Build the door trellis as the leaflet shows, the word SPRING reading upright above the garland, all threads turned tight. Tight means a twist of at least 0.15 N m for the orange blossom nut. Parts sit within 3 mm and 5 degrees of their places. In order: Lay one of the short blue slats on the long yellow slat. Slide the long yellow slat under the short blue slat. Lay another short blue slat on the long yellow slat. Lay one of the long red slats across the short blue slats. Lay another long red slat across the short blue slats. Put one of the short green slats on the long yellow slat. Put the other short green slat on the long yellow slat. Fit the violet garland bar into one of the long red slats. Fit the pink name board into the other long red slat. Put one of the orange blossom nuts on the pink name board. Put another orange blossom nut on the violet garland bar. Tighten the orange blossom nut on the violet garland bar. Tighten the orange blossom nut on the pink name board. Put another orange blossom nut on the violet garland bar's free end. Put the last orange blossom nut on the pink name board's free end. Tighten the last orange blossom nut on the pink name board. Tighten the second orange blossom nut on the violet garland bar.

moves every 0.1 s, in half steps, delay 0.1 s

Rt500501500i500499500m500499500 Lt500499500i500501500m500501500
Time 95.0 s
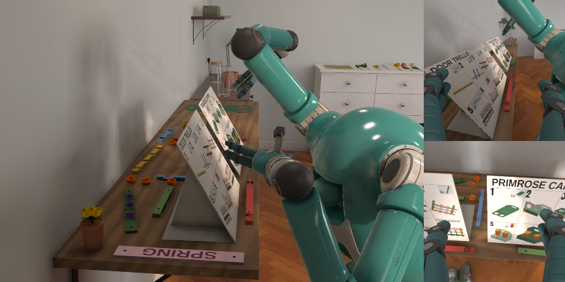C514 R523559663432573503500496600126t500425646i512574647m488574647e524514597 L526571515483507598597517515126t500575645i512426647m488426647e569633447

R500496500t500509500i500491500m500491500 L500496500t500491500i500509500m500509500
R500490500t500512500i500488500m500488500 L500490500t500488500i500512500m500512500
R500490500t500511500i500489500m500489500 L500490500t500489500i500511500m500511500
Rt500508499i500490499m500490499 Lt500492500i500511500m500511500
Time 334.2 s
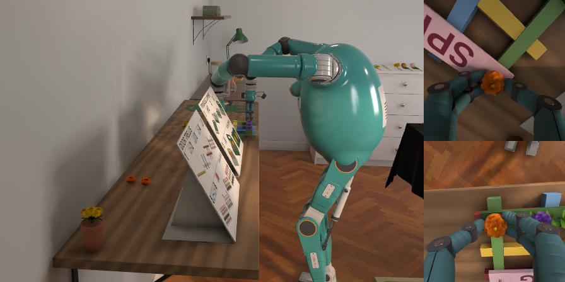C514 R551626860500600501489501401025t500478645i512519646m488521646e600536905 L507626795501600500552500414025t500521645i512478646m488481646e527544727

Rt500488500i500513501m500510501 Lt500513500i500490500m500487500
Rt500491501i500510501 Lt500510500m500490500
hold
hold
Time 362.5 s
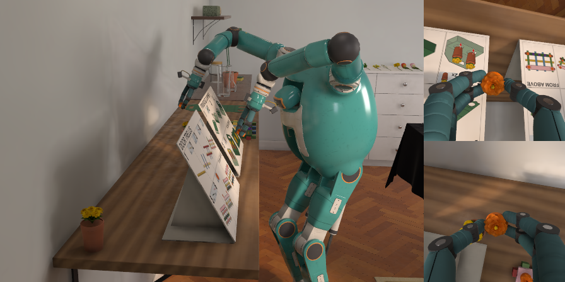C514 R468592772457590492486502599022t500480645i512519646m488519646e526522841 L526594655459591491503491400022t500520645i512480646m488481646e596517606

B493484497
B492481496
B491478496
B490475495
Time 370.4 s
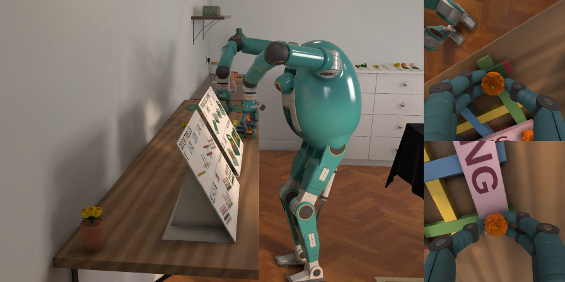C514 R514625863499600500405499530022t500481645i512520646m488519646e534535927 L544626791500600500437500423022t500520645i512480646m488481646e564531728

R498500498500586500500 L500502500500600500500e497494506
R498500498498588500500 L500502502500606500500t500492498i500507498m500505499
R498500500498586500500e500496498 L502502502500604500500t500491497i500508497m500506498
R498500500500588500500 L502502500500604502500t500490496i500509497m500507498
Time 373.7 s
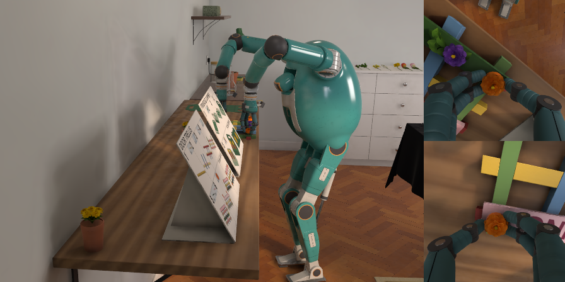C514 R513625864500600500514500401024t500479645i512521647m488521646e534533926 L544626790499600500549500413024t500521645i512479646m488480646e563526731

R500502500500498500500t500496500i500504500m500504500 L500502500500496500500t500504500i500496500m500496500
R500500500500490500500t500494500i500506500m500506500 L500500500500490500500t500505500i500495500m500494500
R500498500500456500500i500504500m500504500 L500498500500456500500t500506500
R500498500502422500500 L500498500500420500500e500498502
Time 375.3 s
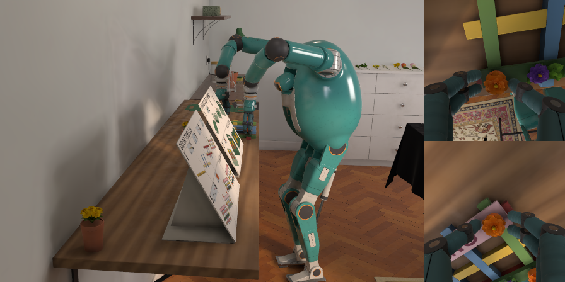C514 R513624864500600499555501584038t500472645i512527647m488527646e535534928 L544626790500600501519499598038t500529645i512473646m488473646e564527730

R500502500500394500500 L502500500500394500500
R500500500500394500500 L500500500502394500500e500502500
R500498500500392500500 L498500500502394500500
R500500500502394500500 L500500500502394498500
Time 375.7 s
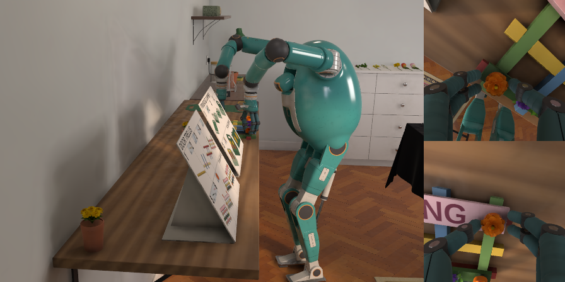C514 R513625864500600499478501598038t500472645i512527647m488527646e535535928 L544626790499600501442499582038t500529645i512473646m488473646e564528729

R500502500502394500500 L502500500502392498500e500504500
R500500500500394500500 L500500500500394500500
R500500500500394498500e500498498 L500500502500396500500
R500500500500394498500 L502502500502394498500
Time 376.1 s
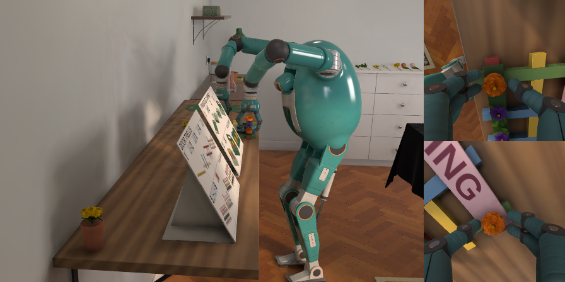C514 R513625864501600500414501552038t500472645i512527647m488527646e535535928 L544626790498600500401498515038t500529645i512473646m488473646e564529729

R500500498500394500500 L500500500502394498500
R500502500500394500500 L500502500500392498500e498504500
R498498500500394500500 L500500500500392500500
R500498502500394500500e500496500 L500500500500394500500
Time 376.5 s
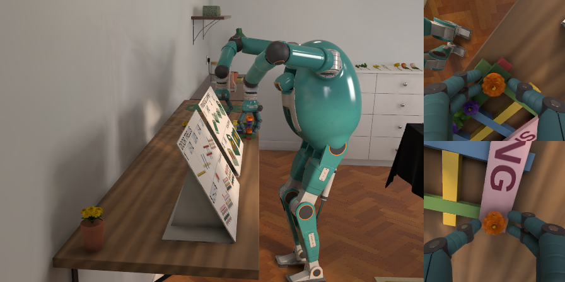C514 R513625864501600500403501474038t500472645i512527647m488527646e535536928 L544626790499600500421499439038t500529645i512473646m488473646e564531728

R502500500500394500500 L500500500502394498500e500504498
R500500500500402500500 L498500500502402500500
R498500500500438500500 L498498500500438500500
R500502500500478500500 L502500500500478500500
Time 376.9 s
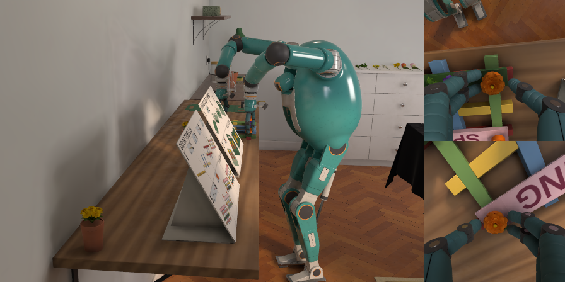C514 R513625864500600500445500416038t500472645i512527647m488527646e535535928 L544626790499600500482499402038t500529645i512473646m488473646e564532728

R500500498500496500500
hold
R500500500t500503500i500496500m500497500 Lt500497500i500503500m500504500
R502500500500502500500t500509500i500495500m500491500 L498500502t500490500i500509500
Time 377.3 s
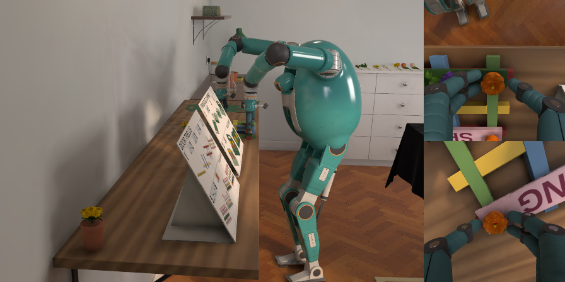C514 R513625864500600500449500414037t500472645i512527647m488527646e535536928 L545626790499600500486499401038t500529645i512473646m488473646e565532727

R502502498t500504501i500495500m500495501 L497500504500502500500i500504500m500504500
R503502496500502500500t500504500i500495500m500496500 Lt500496500i500504500m500504500
R503502496500504500500t500499500i500495500m500496500 L500502502500504500500t500502500i500501500m500504500
Rt500506498i500496499m500496499 Li500500501m500504500
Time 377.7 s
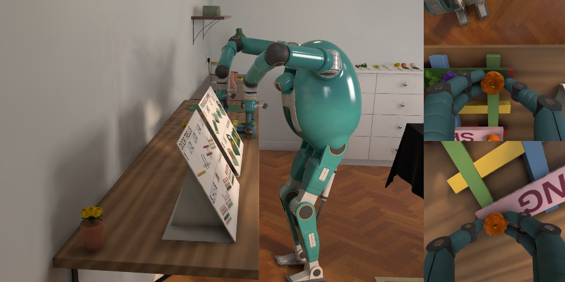C514 R514625863500600500448500415027t500477646i512521647m488521647e534536927 L544626791499600500485499401027t500522645i512478646m488478646e564532728

R502500498500510500500t500517494i500490496m500489496 L500502502500510500500t500495499i500503499m500503499
R502500498500544500500t500526489i500484493m500483493 L498500500500542500500t500484495i500511497m500509497
R502498498500578500500t500523490i500485494e500496498 L498500500500578500500t500483494i500512496m500510496e500492502
R500498500498598500500 L498500500500598500500t500488496i500509497m500508497
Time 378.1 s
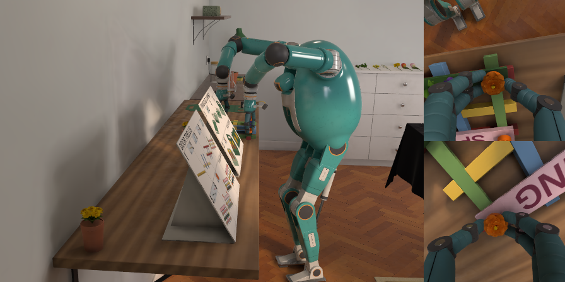C514 R514625863500600500430500429022t500480645i512518646m488519646e534536927 L544626791499600500463500407022t500520645i512480646m488481646e564532728

R500498500498606500500t500520492i500487496m500484495 L498498502500606500500t500488495i500510496m500509497
R500500500500608500500t500519493m500485495e498496498 L500498502500608500500t500486495i500512496m500510497e499494504
R500500498500608500500t500518493 L500498500500608500500i500511496
R500498498500606502500i500487496 L500500500500606502500t500485495i500512497m500511497
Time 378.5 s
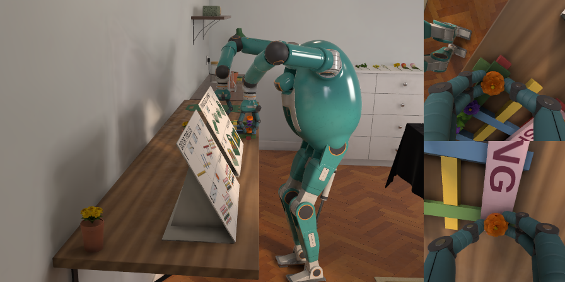C514 R514625863500600500400500500021t500480645i512519646m488519646e534536927 L544626791500600501408500461022t500520645i512480646m488482646e564531729

R500500500500606500500t500517494i500488496m500486496 L500500500500606502500e499494504
R500500500500608500500t500516494i500489496m500487496 L502500502500608500500
R498500500500606502500e500494498 L500500502498606500500
R498500498498606502500t500515494i500490496m500488496 L500500500500606500500t500486495i500511496m500510497
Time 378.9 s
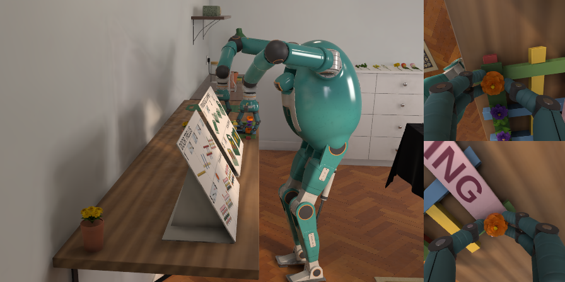C514 R514625863500600500431500572022t500480645i512519646m488519646e534536927 L544626791500600501408500540021t500520645i512481646m488482646e564530729

R498498498498606500500 L500498500500606502500t500487495m500509497e499492504
R500500500500606500500t500514495i500491497 L502500502500606502500
R500498500500606502500e498496498 L502498502500608500500t500488496i500510497
R500500500500608502500 L502500502500608500500
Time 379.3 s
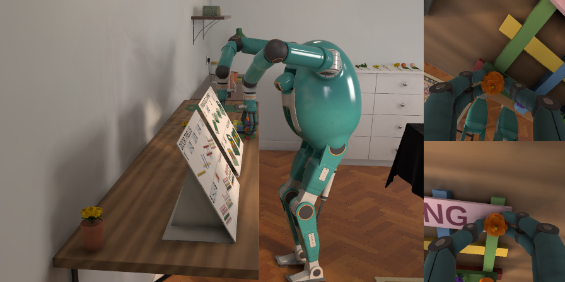C514 R514625862500600500503500600022t500480645i512519646m488519646e534536927 L544626791500600500464500593021t500519645i512480646m488481646e563529730

R500500500498608500500 L502498500500606500500e499494504
R498498500498606500500 L502498500500606500500
R498498500500606500500 L502500500500608500500
R500502500500608500500e499496496 L502502500500608500500e497496504
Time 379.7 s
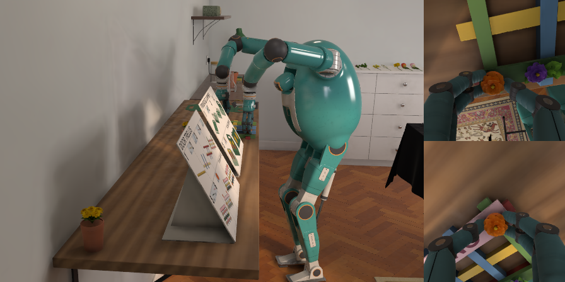C514 R514625863500600500574500567022t500480645i512519646m488519646e534535927 L544626791501600500543500590022t500520645i512480646m488481646e563528731

R500500500500608502500 L500498500500608500500
R500498502500608502500 L502498500500608500500
R500498502500608500500 L502500500500608500500e500494502
R500500500500606500500 L500500500500606500500
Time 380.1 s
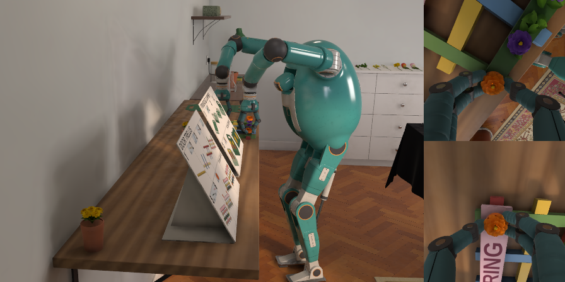C514 R514625863500600500600500492022t500480645i512519646m488519646e534535926 L544626791501600499595499531022t500520645i512480646m488481646e563528731

R500500500500606502500e498494498 L500498498500606500500
R502500500500606502500 L500498498500606500500m500508497e500494502
R502498502500608500500 L500500498500608500500
R500498502500606500500 L500500500500606502500
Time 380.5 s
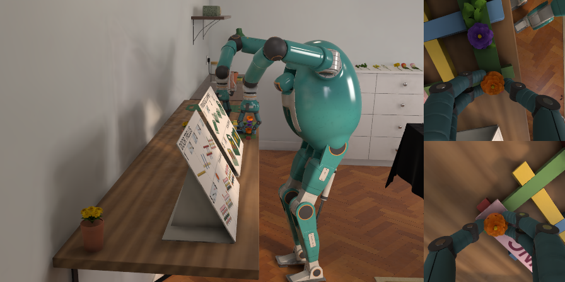C514 R514625863500600500563500422022t500480645i512519646m488519646e534535926 L544626791500600499588499453022t500520645i512480646m488481646e563527732

R502500502500598500500 L500500498500598500500e500494502
R502498500500562500500 L500498498500562500500
R500498500500522500500
Rm500489497
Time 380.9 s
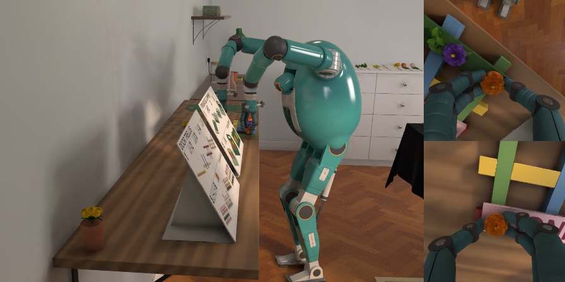C514 R514625863501600500511500401022t500480645i512519646m488519646e534535927 L544626791500600500548500413022t500519645i512480646m488481646e563526732

L500500500500500500500
hold
Rt500510497i500493498m500491498 Lt500492497i500508498m500506498
Rt500503499i500498499m500497499 L500496500t500497499i500503499m500502499
R500498500500498500500t500499500i500501500m500501500 L500494500500498500500t500501500i500499500m500499500
Rt500498500i500502500m500502500 Lt500502500i500498500m500498500
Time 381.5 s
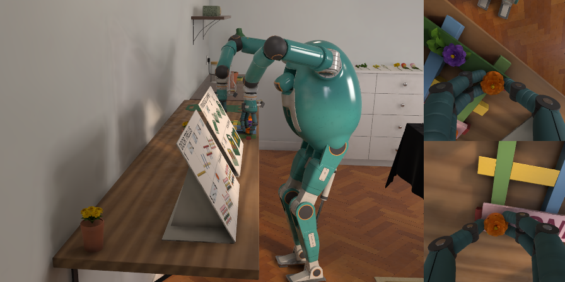C514 R514625863501600500511500401023t500479645i512519646m488520647e534535927 L544626791500600500548500412022t500520645i512480647m488481646e563526732

R500498500500498500500t500497500i500503500m500503500 L500498500500498500500t500503500i500497500m500497500
R500498500500496500500t500496500i500504500m500504500 L500500500500496500500t500504500i500496500m500496500
R500500500500490500500t500495500i500506500m500505500 L500500500500490500500t500506500i500494500m500494500
R500500500500458500500i500504500e500496498 L500500500500458500500i500496500m500496500
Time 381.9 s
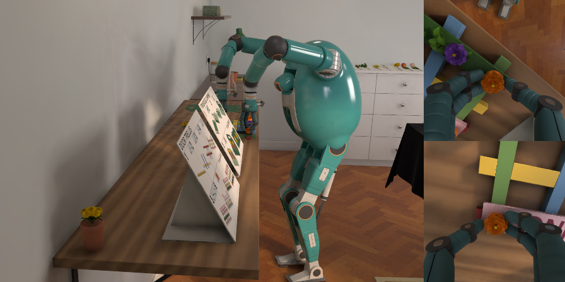C514 R514625863500600500513500401030t500476646i512523647m488523647e534535927 L544626791500600500550500414029t500523645i512476647m488477646e563526732

R500500500500422500500 L500500500500420500500i500498500
R500500500500402500500 L500500500500402500500
R502502500500394498500 L500500500500396500500e500502498
R500500500500394498500 L500500500500394500500
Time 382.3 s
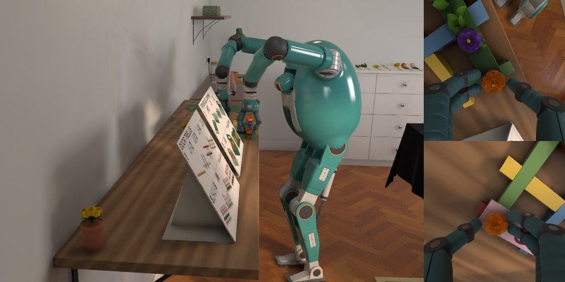C514 R514625863500600500560500420038t500472646i512527647m488527647e534535927 L544626791500600499586500449038t500528645i512473647m488473646e563527731

R500500500500394500500e500496498 L500500500502394500500
R500500500500392500500 L500500500502394500500
R500498500500392500500 L500498500500394500500e500500500
R500500502500394500500 L500500500500394500500
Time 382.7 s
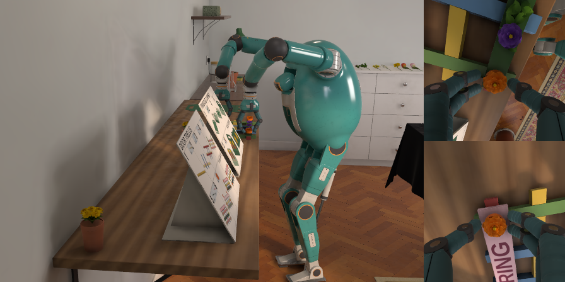C514 R514625863500600500599500488038t500472646i512527647m488527647e534535927 L544626791500600500597500526038t500528645i512473647m488473646e563528731

R500500502500394500500 L500500500500394500500
R500500500500392498500 L500500500502392500500e500502498
R500500498500394498500e498498498 L500500500502394500500
R500500498500394500500 L500500500500394500500
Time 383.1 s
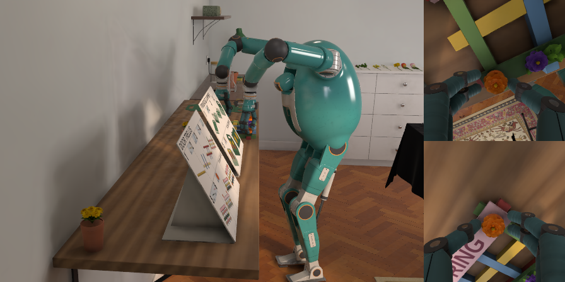C514 R514625863501600500578499563038t500472646i512527647m488527647e534536927 L544626791500600500548500588038t500528645i512473647m488473646e563528730

R500498500500392500500 L500498500500394500500
R502502500500392500500 L500500500500392500500e500504498
R500500500500394500500 L500500500500392500500
R498498500500394498500e500496498 L500500500502394500500
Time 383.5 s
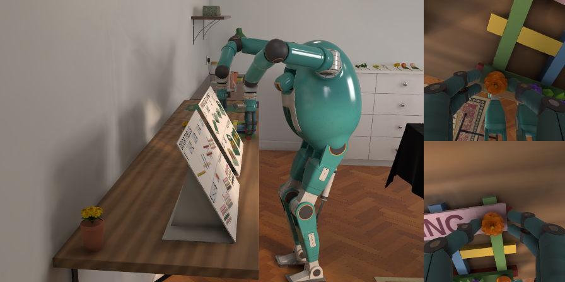C514 R514625863501600500508500600038t500472646i512527647m488527647e534536927 L544626791500600500470500596038t500528645i512473647m488473646e563529730

R498500500500394498500 L500502498502394500500
R500500500500392500500 L500500500500394500500e500500500
R502502500500392500500 L500500500500392500500
R500498500500392500500 L498498502500392500500
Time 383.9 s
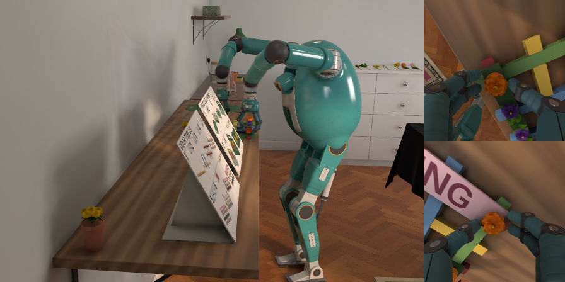C514 R514625863501600501434500575038t500472646i512527647m488527647e534536927 L544626791500600500411500545038t500528645i512473647m488473646e564530729

R500500500500394498500e500498500 L500500500502394500500e500504498
R500500500500394498500 L500502498502396500500
R500500500500392498500 L500500500500394500500
R500500500500394500500 L500500500500394498500e498504500
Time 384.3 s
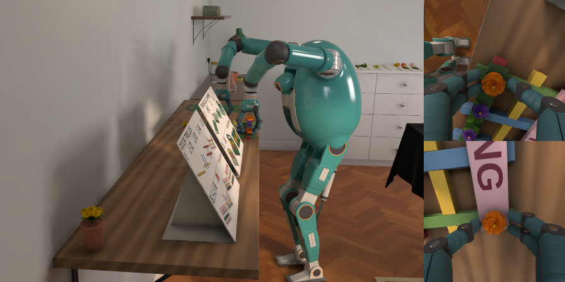C514 R514625863501600500400501503038t500472646i512527647m488527647e534536927 L544626791499600500406499467038t500528645i512473647m488473646e564531728

R500500500500394500500 L500500502502394500500
R500500500500394498500e500496498 L500500500500394500500
R500498500500400498500 L500498500500400500500
R500500500500438500500 L500500500500438500500
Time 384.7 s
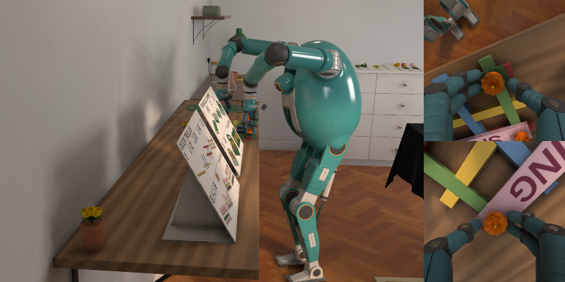C514 R514625863500600500428501431038t500472646i512527647m488527647e534536927 L544626791499600499458499409038t500528645i512473647m488473646e564532728

R500502500500480500500 L502502500500478500500
R500500500
R500500500500500500500
Rt500505500i500496500m500495500 Lt500496500i500505500m500504500
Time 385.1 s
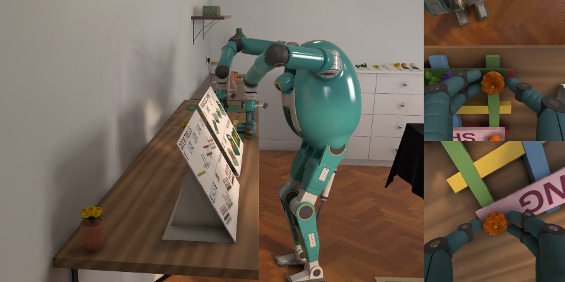C514 R514625863500600500450500414038t500472646i512527647m488527647e534536927 L544626791499600499486499401038t500528645i512473647m488473646e564533728

Ri500495500m500494500 L498502500500502500500t500495500i500506500m500505500
R500500500500502500500t500505500i500495500 L498502500500504500500t500495500
R500502500500504500500t500505500i500495500m500494500 L500502500t500495500i500506500m500505500
Rt500505500i500495500 L500502500500502500500t500495500i500505500m500505500
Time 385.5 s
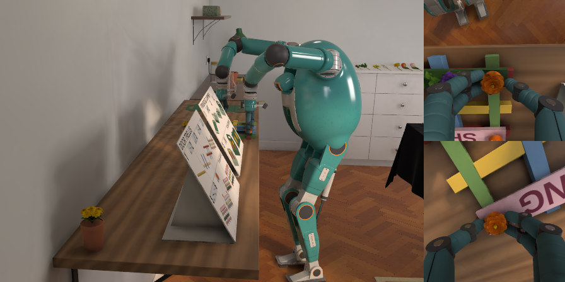C514 R514625863500600500449500414028t500477646i512522647m488522647e534536927 L544626791499600499484499401028t500523645i512478647m488478646e564533728

R500502500500502500500t500507498i500495499m500495499 L500502500500502500500t500499500i500501500m500500501
R500502500500510500500t500514494i500490496m500489496 L500502500500510500500t500492497i500506497m500505498
R500500500500544500500t500518492i500487495m500486494 L498500500500544500500t500485494i500512495m500511496e500494502
R502500500500580500500t500515494i500489496m500488495 L498500500500580500500t500483493i500514495m500513495
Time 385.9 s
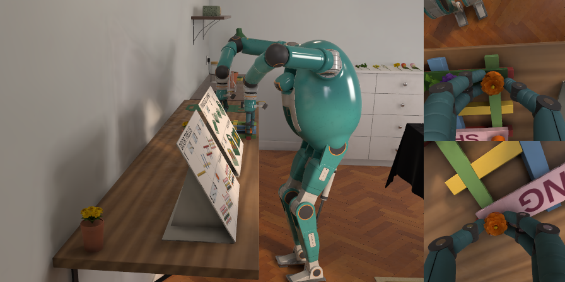C514 R514625863500600500442500419022t500480645i512520646m488519647e534536927 L544626791499600499476499403023t500520645i512480646m488480646e564533728

R502498498500598500500m500488496e500496500 L498500500500598500500i500514496m500513496
R500500498500604500500i500489497 L500500500500604500500t500484494e499492504
R500498498500606502500 L500498502500606500500
R500498498500608502500 L500498502500608500500m500512496
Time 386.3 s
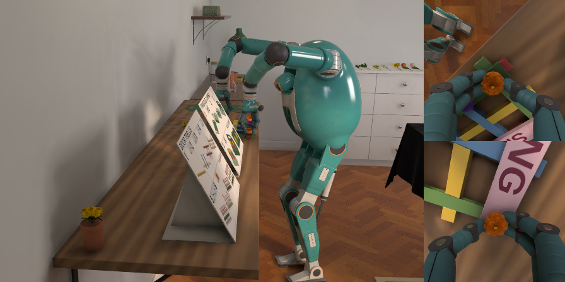C514 R514625863501600500402501479022t500481645i512519646m488519646e534536927 L544626791499600500417499444021t500519645i512481646m488481646e564532728

R500500500498606500500e500498500 L500500502500606500500e497494504
R500500500498608500500 L500500502500608502500t500485494m500511496
R500498500500608502500 L500500500500608502500i500512496
R498498498500606502500 L502500500500606500500t500486495m500510497e499494504
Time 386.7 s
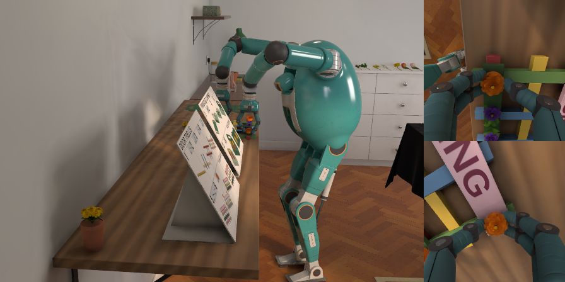C514 R514625863501600499417501556022t500481645i512519646m488519646e534536927 L544626791499600501402499522021t500520645i512481646m488481646e563531729

R498500498500606500500 L502500500500606500500
R498500500500606500500t500514495m500489497e498496498 L500498502500606500500
R500500500500608500500 L500500500500608500500
R498498500498606502500 L502500500500606502500i500511496e499492504
